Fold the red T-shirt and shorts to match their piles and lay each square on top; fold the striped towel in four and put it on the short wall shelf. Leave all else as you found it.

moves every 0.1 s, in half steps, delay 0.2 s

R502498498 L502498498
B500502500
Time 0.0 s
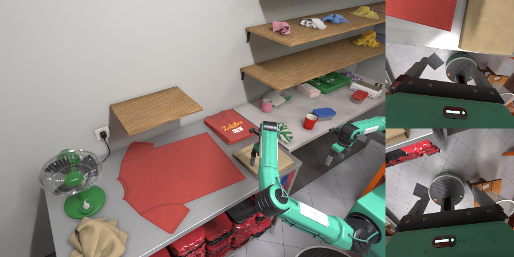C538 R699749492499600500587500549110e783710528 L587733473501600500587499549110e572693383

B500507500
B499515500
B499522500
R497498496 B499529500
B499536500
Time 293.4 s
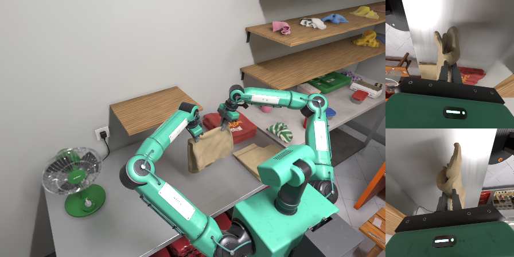C538 R537700502472596493554510417011e645657491 L503702480518596523446490584008e455656383

B475434500
B475433500
B475433500
B475434500
B476436499
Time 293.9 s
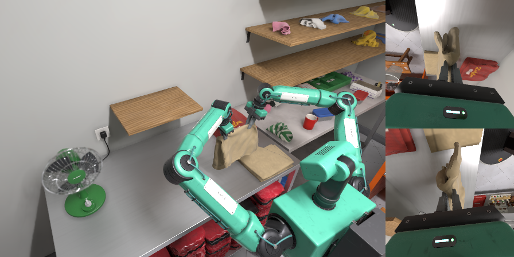C538 R574700508472596493554510417011e682657497 L540701485518596523446490584008e491656389

B477438499
B479442500
B480447500
B482452500
B484458500
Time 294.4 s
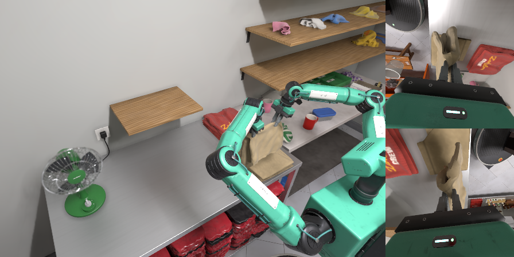C538 R611700513471596493554510417011e718657502 L577701491517596523446490584008e527656394

B487464500
L495498497 B489471500
B492479500
B495487500
B498494500
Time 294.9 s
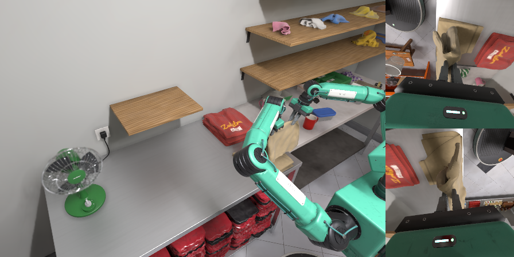C538 R634700517471596493554510417011e740657505 L599701494517596523446490584008e550656398

hold
hold
hold
hold
R504498497 L504498497
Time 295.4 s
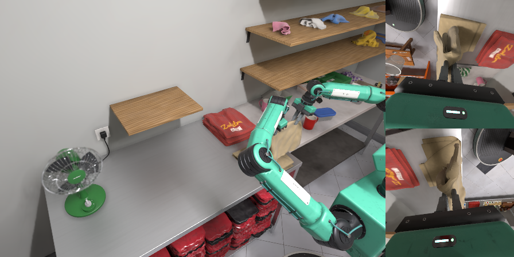C538 R636701517472596493554510417011e744657506 L602702495518596523446490584008e553656398

hold
hold
hold
hold
hold
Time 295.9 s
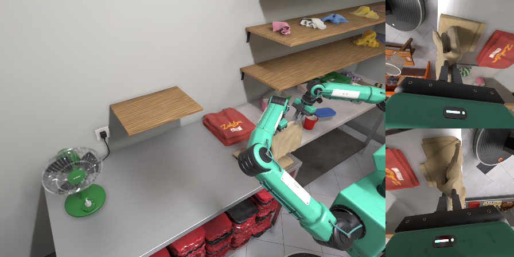C538 R637701517472596493554510417011e744657506 L603702495518596523446490584008e553656399

hold
hold
hold
hold
hold
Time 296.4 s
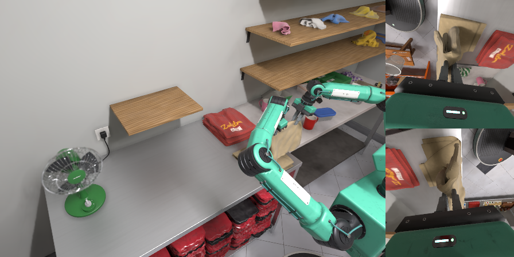C538 R636701517472596493554510417011e744657506 L602702495518596523446490584008e553656399

hold
hold
hold
hold
hold
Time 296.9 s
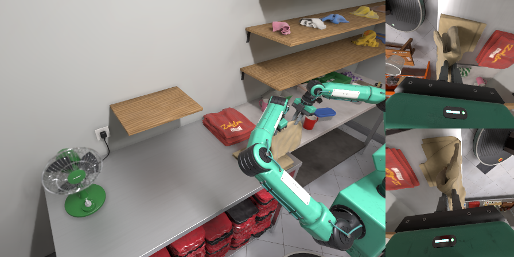C538 R636701517472596493554510417011e744657506 L602702495518596523446490584008e553656399

hold
hold
hold
hold
hold
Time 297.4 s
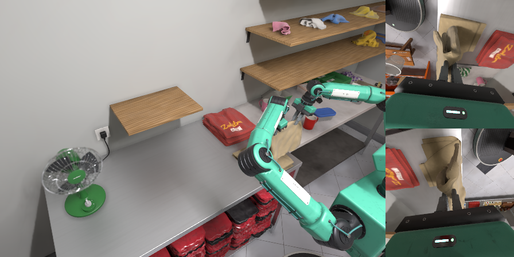C538 R636701517472596493554510417011e744657506 L602702495518596523446490584008e553656399

hold
hold
R499498504 L496496503
R483498531502500502500 L481498531502500502500
R466500562505500503500 L466500562505500503500
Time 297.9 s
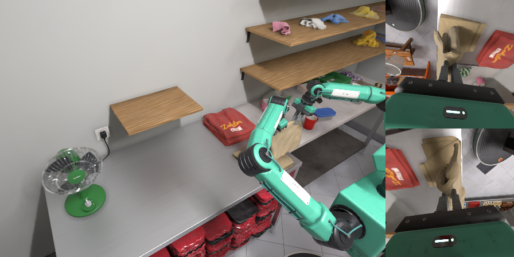C538 R636701517472596493554510417011e744657506 L602702495518596523446490584008e553656399

R456502580507500503500 L454502580507500503500
R454502580507502505500e443516509 L452502581507500505500e518516550
R458500576509502505500e442514507 L454498576509500505500e520514549
R461498571509500505500e440518508 L457496572509500505500e521516551
R460498567509500505500 L458498568509500505500
